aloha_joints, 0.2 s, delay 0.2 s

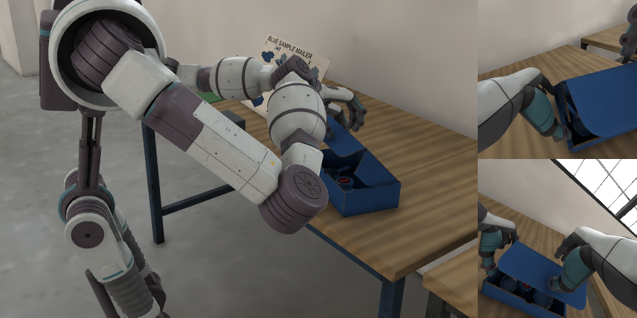R joints 57 28 -63 118 9 -90 65, 648 17 1022, 25 0 -97, 97 3 25, 52, tips 21 22 153, 29 93 155, 6 94 154. L joints 37 43 -39 104 40 -56 51, 687 163 901, 1 -41 -91, -100 -4 0, 64, tips 22 0 153, 21 -115 155, 9 -54 91. Torso joints 557. Base. Camera -28 -1406 1741, 22 86 -47, 97 -26 -2
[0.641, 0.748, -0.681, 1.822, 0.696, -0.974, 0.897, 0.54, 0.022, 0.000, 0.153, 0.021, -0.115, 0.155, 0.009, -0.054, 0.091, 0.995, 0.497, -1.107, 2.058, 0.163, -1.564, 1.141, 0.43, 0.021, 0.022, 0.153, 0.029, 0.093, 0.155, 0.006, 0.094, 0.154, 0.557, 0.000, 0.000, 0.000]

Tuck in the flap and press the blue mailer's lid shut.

[0.636, 0.745, -0.684, 1.817, 0.685, -0.961, 0.894, 0.43, 0.022, -0.008, 0.154, 0.022, -0.108, 0.156, 0.009, -0.054, 0.085, 0.960, 0.497, -1.126, 2.000, 0.085, -1.473, 1.157, 0.43, 0.021, 0.022, 0.153, 0.029, 0.094, 0.155, 0.006, 0.093, 0.155, 0.557, 0.000, 0.000, 0.000]
